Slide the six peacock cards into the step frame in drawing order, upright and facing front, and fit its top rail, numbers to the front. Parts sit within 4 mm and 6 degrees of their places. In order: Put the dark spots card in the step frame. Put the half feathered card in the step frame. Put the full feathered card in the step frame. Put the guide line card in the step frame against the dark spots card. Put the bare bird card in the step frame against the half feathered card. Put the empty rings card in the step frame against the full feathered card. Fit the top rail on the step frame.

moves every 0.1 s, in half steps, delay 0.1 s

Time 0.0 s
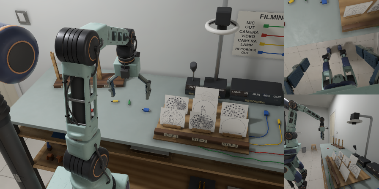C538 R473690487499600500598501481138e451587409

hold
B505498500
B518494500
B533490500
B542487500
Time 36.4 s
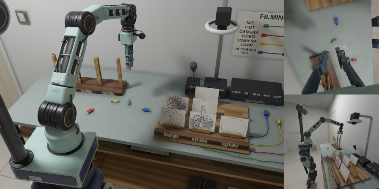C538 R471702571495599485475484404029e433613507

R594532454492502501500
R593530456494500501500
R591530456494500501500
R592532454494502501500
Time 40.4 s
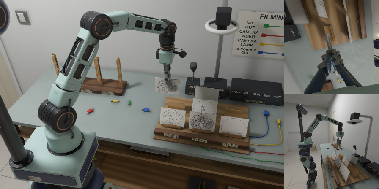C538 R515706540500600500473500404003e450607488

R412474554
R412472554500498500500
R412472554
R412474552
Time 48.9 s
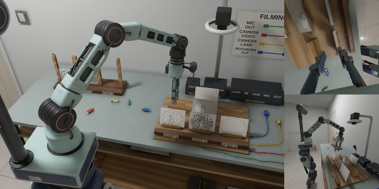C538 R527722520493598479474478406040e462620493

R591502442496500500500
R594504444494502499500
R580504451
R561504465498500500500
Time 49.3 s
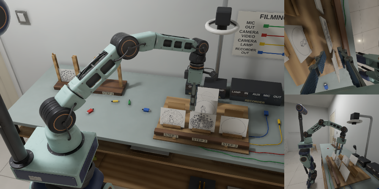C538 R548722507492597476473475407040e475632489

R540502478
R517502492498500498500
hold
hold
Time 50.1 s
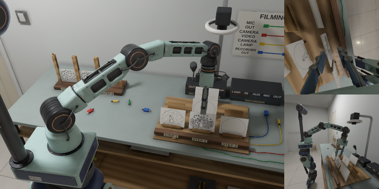C538 R557723502493597475473474407040e482641486

R500544502502500498497
R500540500
R500530500500500500500
R500518500
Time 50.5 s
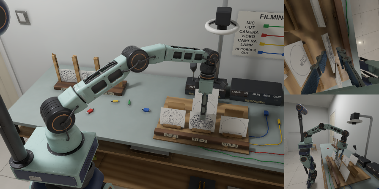C538 R557732502493597476473475407034e482644487

hold
R500500500
R500500500500500500466
hold
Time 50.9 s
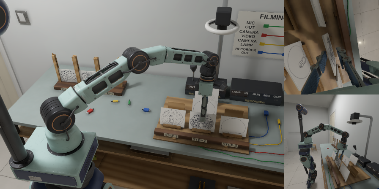C538 R557735502493597476473475407034e483645487

hold
hold
hold
hold
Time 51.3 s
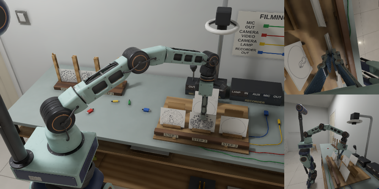C538 R557735502493597476473475407004e483645487

hold
hold
hold
hold
R500474500504500498500
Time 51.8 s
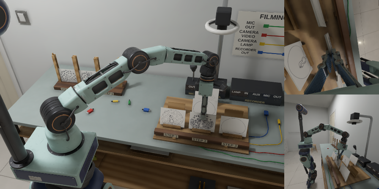C538 R557736502493597476473475407003e483645487

R498444496510500497500
R493416487520500494500
R487404483528500494500e465390441
R470402497528500494500
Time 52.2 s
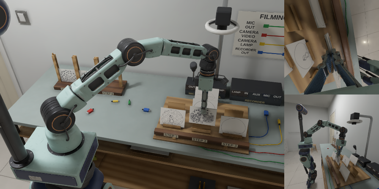C538 R556722500497599486472486405003e479634483

R448416521522500496500
R430442548512498497500
R421464563
R420472569
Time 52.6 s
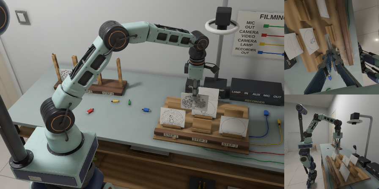C538 R546707505501600500472500404003e466612475

R420474569500500502500
R420474569
R418474569500498502500
R418472569
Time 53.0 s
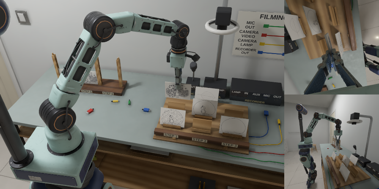C538 R526700522501600500473500404003e454605479

R418474569
R418474569
R418474571
R420474569500498502500
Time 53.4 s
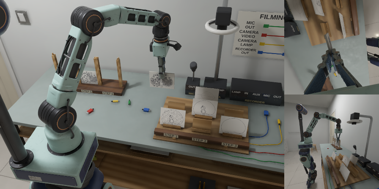C538 R508694537500600500473500404003e444600482

R420474569
R420474569
R418472571
R418472571502498500500
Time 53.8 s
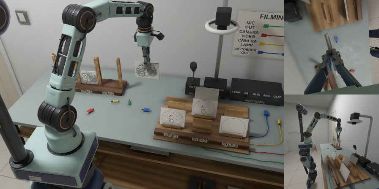C538 R492689551500600499474499403003e437599485

R420474569
R419476567
R418480569
R418484571500498502500
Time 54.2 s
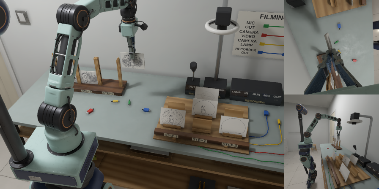C538 R472683568500600500475500403003e430600490

R416484573
R416488571e485524539
R416492571
R418496571502498500500
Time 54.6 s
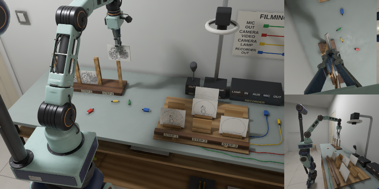C538 R454680583500600499476499403003e426604499

R420500569
R433502556
R455502538
R480500520
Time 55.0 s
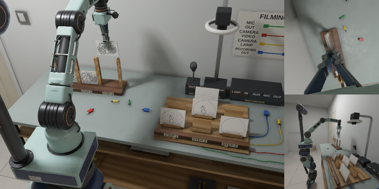C538 R438680597500600500477500403003e421612509

R495500506
hold
hold
R500514502
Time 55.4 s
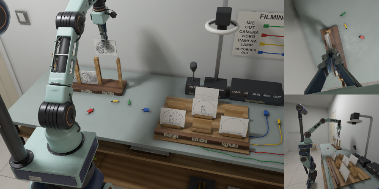C538 R436680598500600500477500403003e420614511

R500528504498498500500
R500534502
R500530500
R500526500502500500500
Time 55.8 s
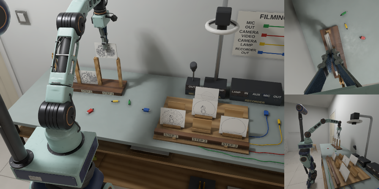C538 R436686599500600499478499403003e421615512

R500528500
R500542500
R500560500
R500574500
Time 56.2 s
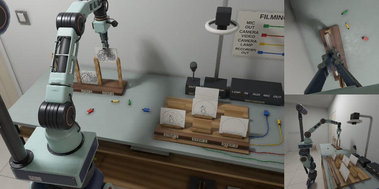C538 R436694599500600500477500403003e421615512

R500580500
R500580500
R500580500
R500580500
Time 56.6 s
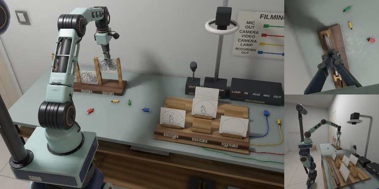C538 R436711599500600500477500403003e421618515

R500580500
R500574500
R500566500
R500548500
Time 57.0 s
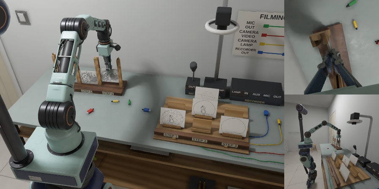C538 R436727599500600500477499403003e421623519

R500528500
R500512500
hold
hold
